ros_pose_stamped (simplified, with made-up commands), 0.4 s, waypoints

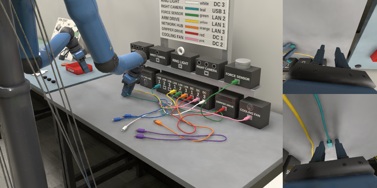R 480 83 18, -11 41 -91, -97 -26 0, 34. L 391 328 116, 34 -8 -94, 23 97 0, 34. Base. Camera -462 -1209 654, 58 72 -38, 76 -64 -5
right_pose: {position: {x: 0.4801, y: 0.0833, z: 0.0175}, orientation: {x: -0.774, y: 0.595, z: 0.172, w: 0.133}}
right_gripper: {position: 0.0337}
left_pose: {position: {x: 0.3908, y: 0.3281, z: 0.1158}, orientation: {x: 0.112, y: 0.978, z: -0.019, w: 0.174}}
left_gripper: {position: 0.0342}
base: {forward: 0.0000, left: 0.0000, turn_left: 0.000}

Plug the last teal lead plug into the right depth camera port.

right_pose: {position: {x: 0.4801, y: 0.0833, z: 0.0173}, orientation: {x: -0.774, y: 0.595, z: 0.172, w: 0.133}}
right_gripper: {position: 0.0000}
left_pose: {position: {x: 0.3907, y: 0.3278, z: 0.1160}, orientation: {x: 0.113, y: 0.978, z: -0.018, w: 0.174}}
base: {forward: -0.0001, left: 0.0000, turn_left: 0.000}
